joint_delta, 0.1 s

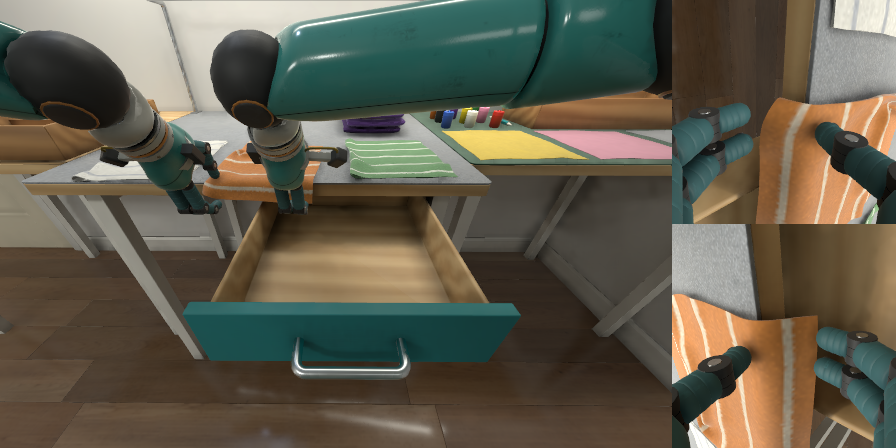R joints 87 19 -76 83 27 -80 -90, 583 69 779, 65 0 -76, -76 2 -65, 43, tips 0 -31 145, 12 30 146, -12 28 147. L joints 73 65 -72 111 -152 62 82, 583 226 780, 66 1 -75, 75 0 66, 43, tips 0 30 145, 12 -30 146, -12 -29 146. Torso joints 426. Base. Head 0 35. Camera 190 0 976, 82 0 -57, 0 -100 0

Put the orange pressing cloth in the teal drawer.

R496501486507460501522497t500505499i500497499m500497499 L494497492499445492530494t500497500i500503500m500503500
